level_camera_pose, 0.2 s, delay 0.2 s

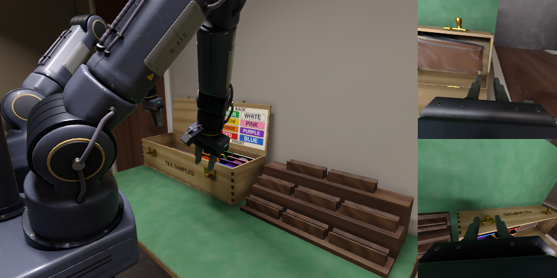R -22 262 713, -14 89 43, -80 -36 48, 35. L -247 224 1172, 15 98 15, -69 0 73, 28. Base. Camera 412, -1 25 97, 100 3 0
R495566428486589543420464548035 L438556543515598515431500573028 B500500500

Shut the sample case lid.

R493569428481578559436444553035
